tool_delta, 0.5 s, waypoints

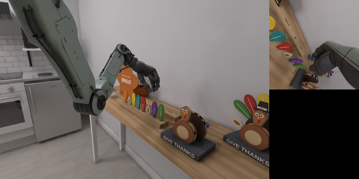R 97 227 784, 36 80 -47, 80 0 60, 16, tips 20 39 149, 31 73 150, 8 74 150, -13 48 80. Base. Camera 429, 0 28 96, 100 0 0

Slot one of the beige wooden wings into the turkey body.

R583512500499503499500t500500500i500501500m500499500r500501500 B500500500
